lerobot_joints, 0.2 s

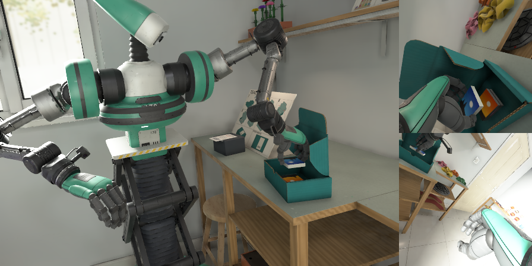R joints -6 69 -4 127 78 -35 -19, 432 -198 94, 22 22 -95, 65 69 31, 20, tips 15 29 124, 21 64 125, 4 64 125, -13 65 122, -27 67 110. L joints -43 135 24 118 80 -89 123, 378 374 99, -37 19 -91, -34 -94 -5, 49, tips 16 -15 124, 21 -81 126, 4 -77 125, -12 -73 121, -28 -76 109. Torso joints 242. Base. Camera 1078 -242 422, -90 38 -23, 41 91 -9
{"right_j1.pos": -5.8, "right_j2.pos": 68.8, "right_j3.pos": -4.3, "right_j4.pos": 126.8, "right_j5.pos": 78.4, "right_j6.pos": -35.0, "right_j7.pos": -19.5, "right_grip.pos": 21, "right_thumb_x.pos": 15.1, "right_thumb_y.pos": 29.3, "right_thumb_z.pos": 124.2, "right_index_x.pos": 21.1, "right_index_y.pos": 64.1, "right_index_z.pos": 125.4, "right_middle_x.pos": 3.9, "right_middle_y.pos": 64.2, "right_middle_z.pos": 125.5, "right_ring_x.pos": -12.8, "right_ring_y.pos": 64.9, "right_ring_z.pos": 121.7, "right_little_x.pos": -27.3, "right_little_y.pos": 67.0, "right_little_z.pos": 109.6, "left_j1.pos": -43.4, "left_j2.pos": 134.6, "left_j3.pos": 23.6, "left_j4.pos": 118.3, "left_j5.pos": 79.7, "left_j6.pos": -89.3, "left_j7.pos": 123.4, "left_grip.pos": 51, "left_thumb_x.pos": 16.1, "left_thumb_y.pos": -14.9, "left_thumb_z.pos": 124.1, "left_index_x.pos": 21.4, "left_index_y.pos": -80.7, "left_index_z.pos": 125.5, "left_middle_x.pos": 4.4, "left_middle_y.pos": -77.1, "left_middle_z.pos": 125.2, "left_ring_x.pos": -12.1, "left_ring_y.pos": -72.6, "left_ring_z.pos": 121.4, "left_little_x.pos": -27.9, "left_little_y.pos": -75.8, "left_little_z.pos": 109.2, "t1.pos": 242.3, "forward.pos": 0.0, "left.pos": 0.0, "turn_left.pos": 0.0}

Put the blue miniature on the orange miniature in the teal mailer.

{"right_j1.pos": -5.9, "right_j2.pos": 68.8, "right_j3.pos": -4.3, "right_j4.pos": 126.8, "right_j5.pos": 78.4, "right_j6.pos": -35.0, "right_j7.pos": -19.4, "right_grip.pos": 21, "right_thumb_x.pos": 14.9, "right_thumb_y.pos": 29.0, "right_thumb_z.pos": 124.3, "right_index_x.pos": 21.1, "right_index_y.pos": 63.5, "right_index_z.pos": 125.6, "right_middle_x.pos": 3.9, "right_middle_y.pos": 64.3, "right_middle_z.pos": 125.4, "right_ring_x.pos": -12.8, "right_ring_y.pos": 64.6, "right_ring_z.pos": 121.8, "right_little_x.pos": -27.4, "right_little_y.pos": 67.1, "right_little_z.pos": 109.6, "left_j1.pos": -44.7, "left_j2.pos": 135.0, "left_j3.pos": 23.4, "left_j4.pos": 117.7, "left_j5.pos": 79.3, "left_j6.pos": -88.8, "left_j7.pos": 123.7, "left_grip.pos": 36, "left_thumb_x.pos": 17.1, "left_thumb_y.pos": -30.7, "left_thumb_z.pos": 121.9, "left_index_x.pos": 20.8, "left_index_y.pos": -68.3, "left_index_z.pos": 124.4, "left_middle_x.pos": 3.8, "left_middle_y.pos": -73.6, "left_middle_z.pos": 123.9, "left_ring_x.pos": -12.1, "left_ring_y.pos": -72.0, "left_ring_z.pos": 121.4, "left_little_x.pos": -27.8, "left_little_y.pos": -76.6, "left_little_z.pos": 109.2, "t1.pos": 242.2, "forward.pos": 0.0, "left.pos": 0.0, "turn_left.pos": 0.0}
